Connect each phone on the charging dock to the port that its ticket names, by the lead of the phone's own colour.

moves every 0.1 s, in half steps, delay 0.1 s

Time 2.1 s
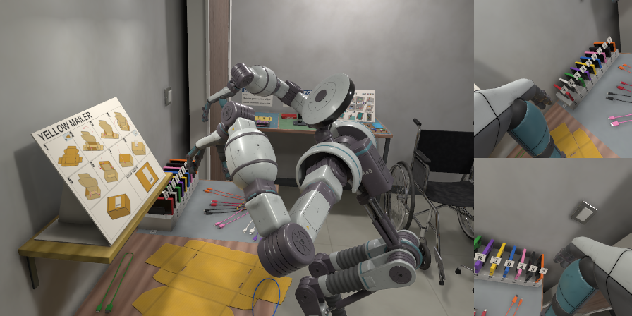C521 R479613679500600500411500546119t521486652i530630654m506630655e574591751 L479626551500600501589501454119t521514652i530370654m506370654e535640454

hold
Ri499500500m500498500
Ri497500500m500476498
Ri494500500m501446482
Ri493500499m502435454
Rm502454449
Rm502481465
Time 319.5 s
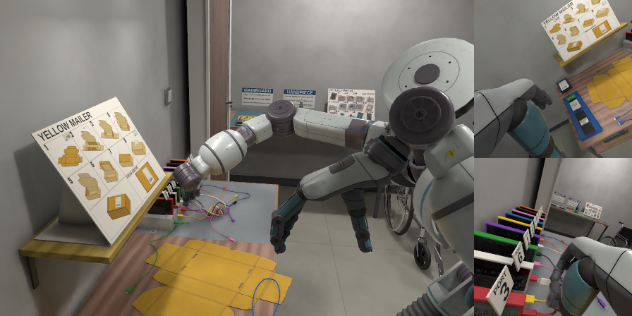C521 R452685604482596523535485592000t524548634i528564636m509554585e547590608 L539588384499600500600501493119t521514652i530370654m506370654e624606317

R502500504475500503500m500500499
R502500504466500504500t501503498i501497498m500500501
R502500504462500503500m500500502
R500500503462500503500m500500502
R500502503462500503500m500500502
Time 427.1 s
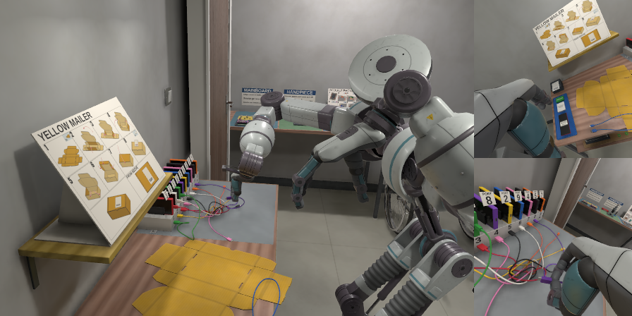C521 R499683613483599499497500600000t523550633i528563634m509556579e546593684 L553587427499600500600501510119t521514652i530370654m506370654e648606376

R429486546502538504500t505524484i505478484e490496490
R423492544502538504500e478484476
R421496542503538505500e472476468
R424494535503538505500e468480463
R429500529503538505500
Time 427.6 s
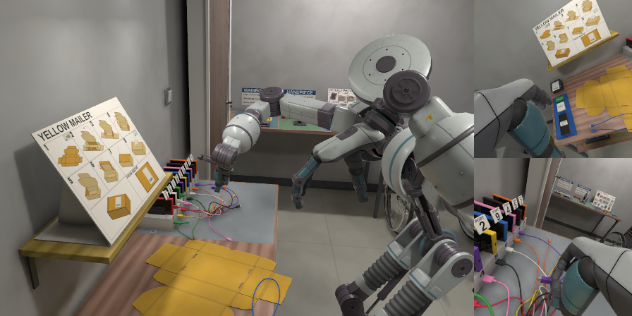C521 R481679626481598507532499595000t523550633i528563634m509556579e543588681 L552588427499600500600501510119t521514652i530370654m506370654e648606376

R434508519503538505500
R439516513503538505500
R443516508503538505500e463508450
R444516507502534504500e460494444
R449512506502526504500e469498453
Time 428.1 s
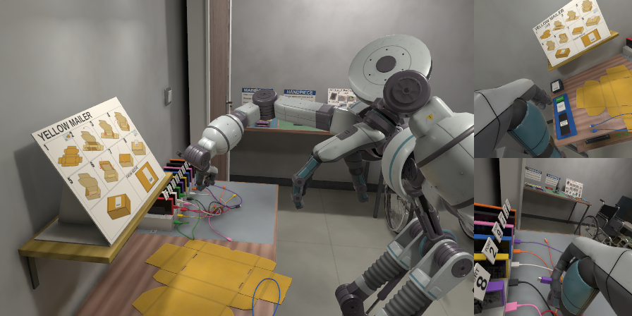C521 R464682631481597516562499578000t523550633i528563634m509556579e534590669 L552588427499600500600501510119t521514652i530370654m506370654e648606376

R461510505503516502500e477508464
R475508503502508501500e486506476
R486506505
R493502502t504521487i504481487m500501499
Rt504517490i504484490m500501497
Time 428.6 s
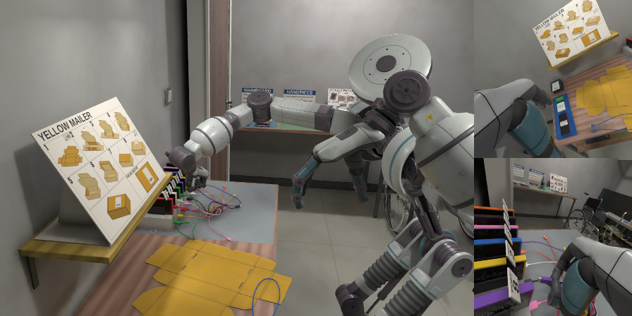C521 R455684632483596520573499568000t523550633i528563634m509556579e528590661 L552587427499600500600501510119t521514652i530370654m506370654e648606376

Rt503514493i502488493
Rt503512494i502490494m500500499
Rm500500501
hold
Rm500500502
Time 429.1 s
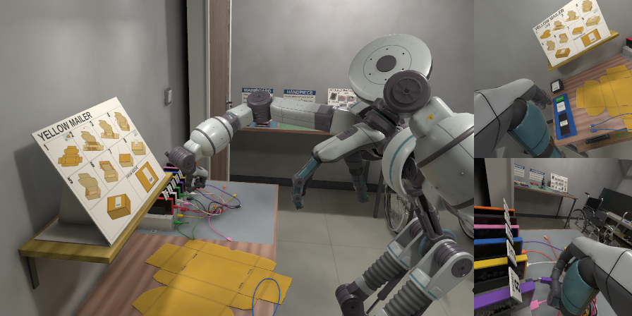C521 R455684632482596520573499569000t524550633i529563635m509557577e528591661 L552588427499600500600501510119t521514652i530370654m506370654e648606376

R501500498500494500500
R500502497500488500500
R501506496500480500500
R501510496499472502500m500499500
R502510497499468502500
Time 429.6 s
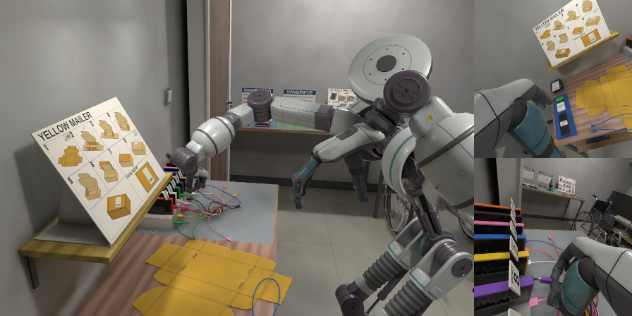C521 R455685632481596519567499574000t524550633i529563635m509557578e529590662 L552588427499600500600501510119t521514652i530370654m506370654e648606376

R502508497500468500500t503513493i502488493
R501506498500478500500
R500504497500488500500t503512494i502489494
R498502499499494502500
hold
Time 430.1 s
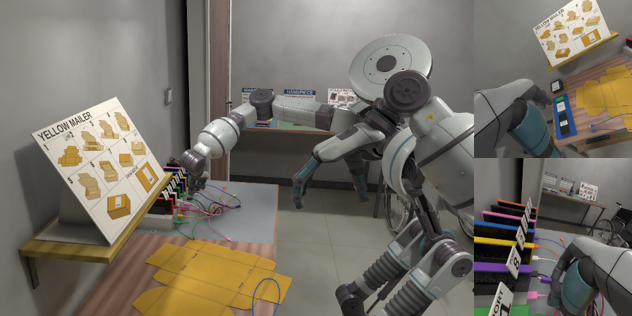C521 R455687631477596514549499587000t523550633i528563635m509556578e531589665 L552588427499600500600501510119t521514652i530370654m506370654e648606376

hold
hold
R494500501
R490500503
R486500502
R486500502503498500500
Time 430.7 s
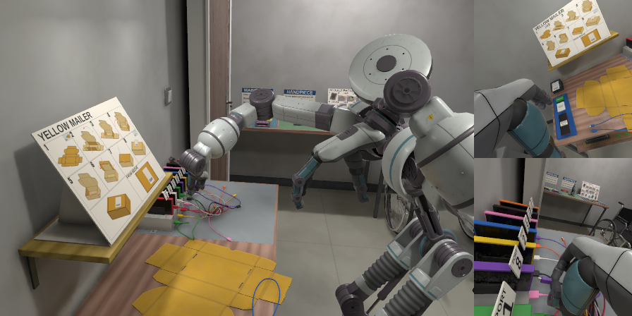C521 R454687631476596513548500588000t523550633i528563635m509556578e531589665 L552588427499600500600501510119t521514652i530370654m506370654e648606376

R489500501
R492498501501500498500
R492496501498500493500
R492494501497498485500
R489494501496498482500t503515492i503487491
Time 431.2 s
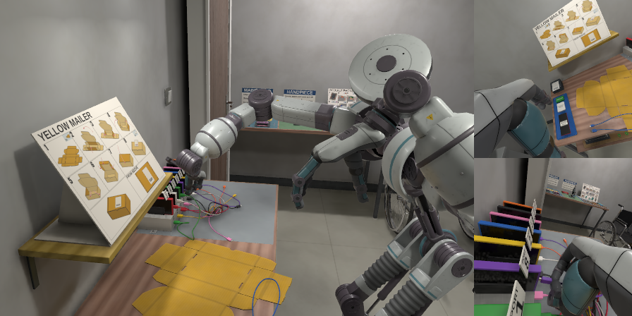C521 R451687631479597513547498588000t523550633i528563635m509556578e530589663 L552588427499600500600501510119t521514652i530370654m506370654e648606376

R487494500497500485500t504517490i504485489
R486496502499500489500t505519489i504482488
R486496502499498492500t505521487i504480486
Rt506523485i505478484
Rt506523484i505477483
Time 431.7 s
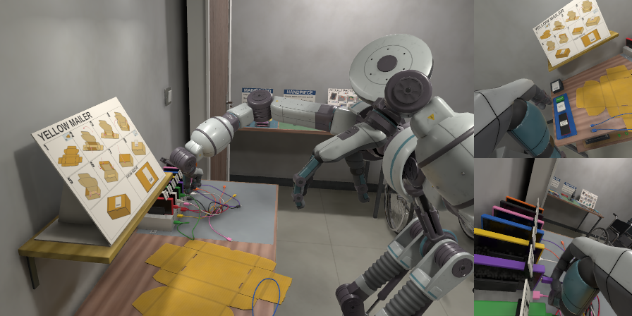C521 R451686631490599511546494589000t522551633i528564635m509556578e528590660 L553587427499600500600501510119t521514652i530370654m506370654e648606376

hold
hold
R492500501
R496502502
R503502500500500497500
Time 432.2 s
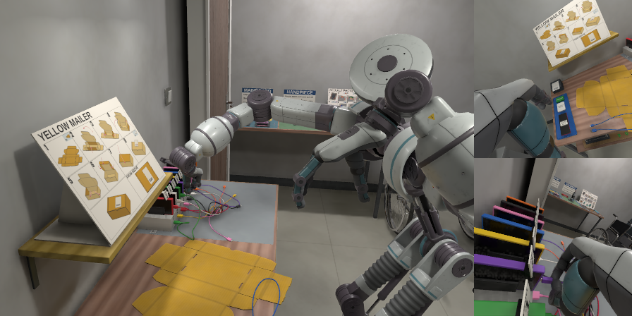C521 R451685631490599511546495589000t522552632i528564635m509556578e528590660 L553587427499600500600501510119t521514652i530370654m506370654e648606376

R511502499
R514500498t506523485
R511500499t505520488i504480486
R506498499t505516491i504483489m500501498
Rt504512493i503486491
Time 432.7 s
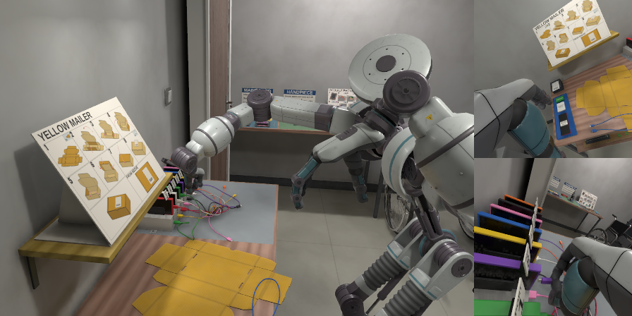C521 R453686631491599511546494589000t522552632i528564635m509556578e529589662 L552588427499600500600501510119t521514652i530370654m506370654e648606376

Rt503510494i502488493
Rm500500501
hold
hold
R502500501506506499500
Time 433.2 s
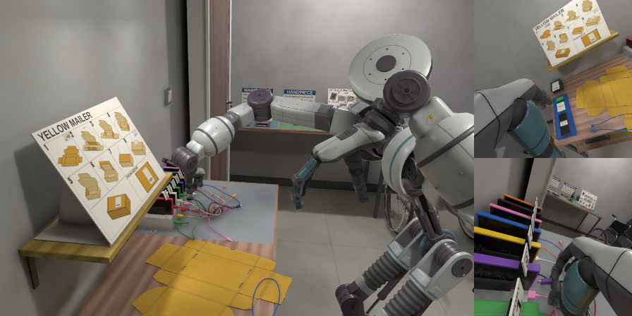C521 R454686631492599511546494589000t523551632i530563635m509556577e529589662 L552588427499600500600501510119t521514652i530370654m506370654e648606376

R500500503510512500500
R496502502508510499500m500499501
R493502502506506499500
R492502501
R492500501
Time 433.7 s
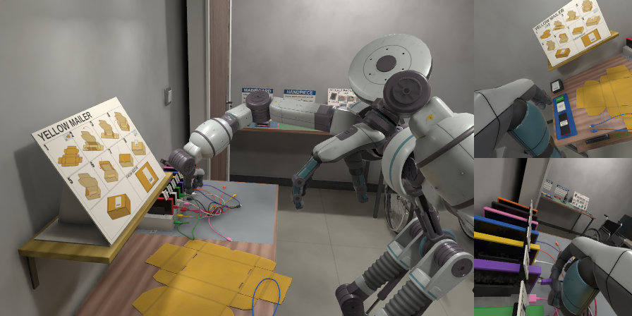C521 R453686632493598517551489585000t523551632i530563635m509556578e527590658 L552588427499600500600501510119t521514652i530370654m506370654e648606376

R490498500500504503500
R492500497501510506500
R491502495499512507500t504512494i501488492e495498491
R490502497501510506500t504515492i501485490
R488500499501508506500t505517490i503483488
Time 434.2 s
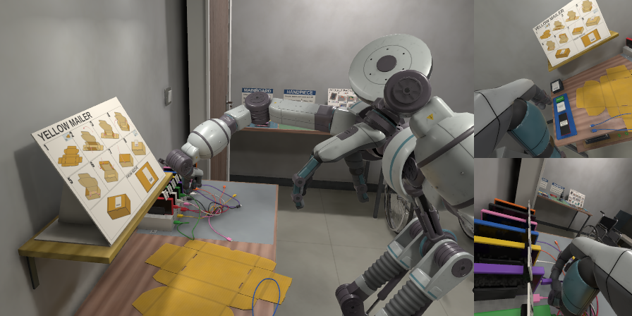C521 R451686631491598518556491582000t522551632i529564635m509556578e526591656 L553588427499600500600501510119t521514652i530370654m506370654e648606376

R487500500499506504500t506519489i504481487
R487502500500504503500t506521487i504479485
R490504500500502500500t507523485i505477483
hold
hold
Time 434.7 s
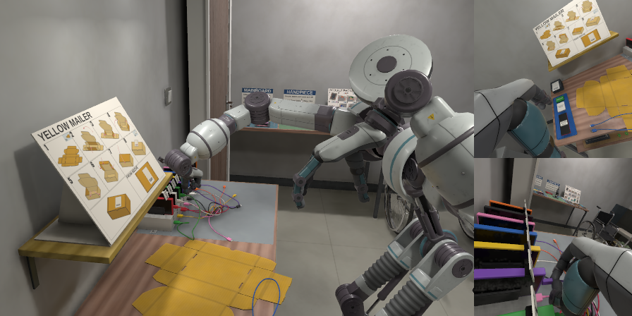C521 R450686631488598519560492579000t521552632i528564635m509556578e525591655 L553587427499600500600501510119t521514652i530370654m506370654e648606376

R490502503
hold
R488504503
R486504502
Rt507522486
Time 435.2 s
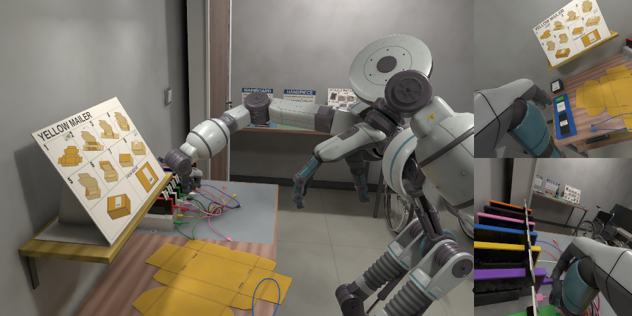C521 R450686631488598519561492579000t521552632i528564635m509556578e525591655 L553587427499600500600501510119t521514652i530370654m506370654e648606376

hold
hold
hold
R497502500500500500500
hold
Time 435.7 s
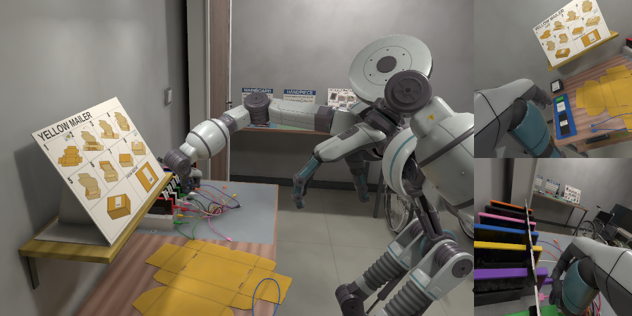C521 R450686631488598519561492579000t521552632i528564635m509556578e525591655 L553587427499600500600501510119t521514652i530370654m506370654e648606376

hold
hold
R500500500500500500500
hold
hold
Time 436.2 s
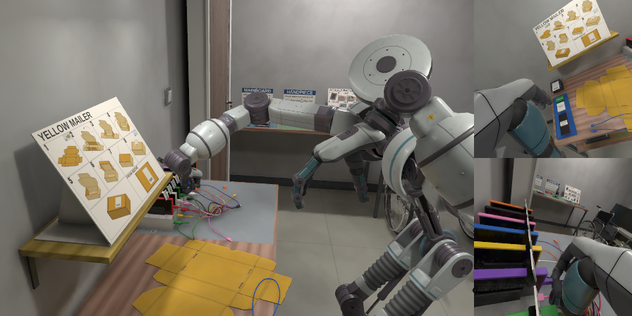C521 R450686631488597519561492579000t521552632i528564635m509556578e525591655 L553587427499600500600501510119t521514652i530370654m506370654e648606376

hold
R500500500
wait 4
R497500500t507520487i505480485m500500501
R493500499t505509494i502491493m500499506
R493500499498500499500t503494500i499507499m500500507
R493500499t502487502i498513501m500499511
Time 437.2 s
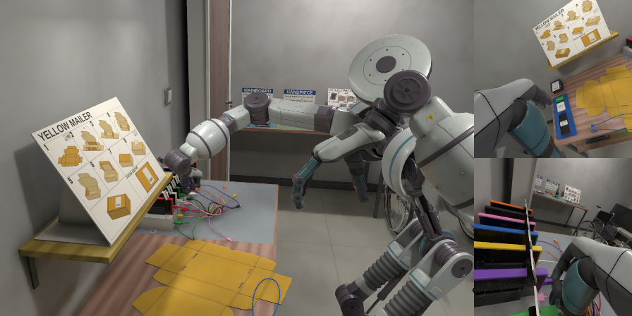C521 R450686631488597519561492579000t521552632i528564635m509555581e525591655 L553588427499600500600501510119t521514652i530370654m506370654e648606376

R494500501t503486503i498514501
Rt505487503i499511501m500500506
Rt506488503i500503500
Rt506489503i500499500
Rt504491502
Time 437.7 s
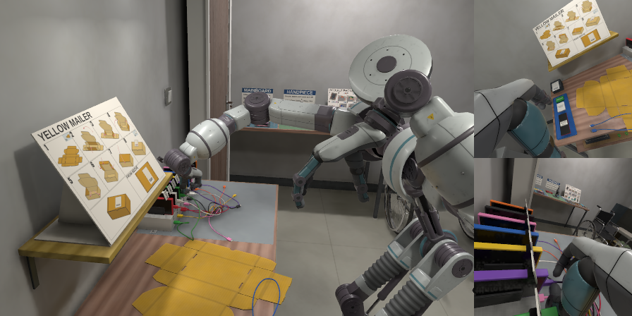C521 R449686632488598518561493579006t523541632i526580635m509554592e525591655 L553587427499600500600501510119t521514652i530370654m506370654e648606376

R498502496
R501500496i500499500
R501500496
R501496493
R501492493501506498500
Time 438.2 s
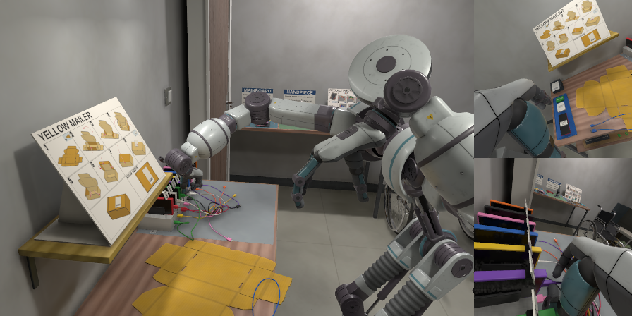C521 R450686632488598518560493580007t527538633i526577635m509554593e526591656 L553587427499600500600501510119t521514652i530370654m506370654e648606376

R502482491500512497500t499494501
R504470488500520497500t498495501
R507456488498528499500t498496501e496482489
R513444490497534500500e496464489
R519438495496538499500t500499501e501458496
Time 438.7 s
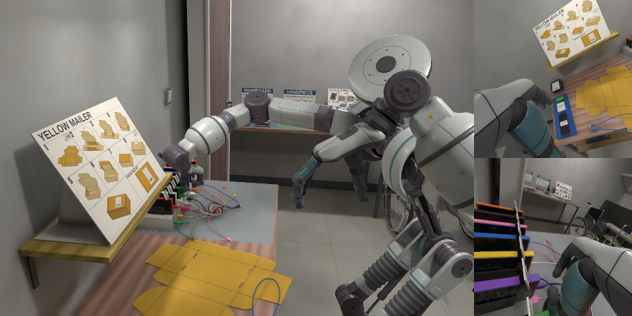C521 R452680630491598519570493571010t525535633i526577635m509554593e525589655 L553588427499600500600501510119t521514652i530370654m506370654e648606376

R530444503497538498500t500501500e511466511
R545460517497538498500t499504499e519466525 Le500500500
R560484534496538499500t499505499e530472546
R571502548497540500500
R578512556497540500500t500502500
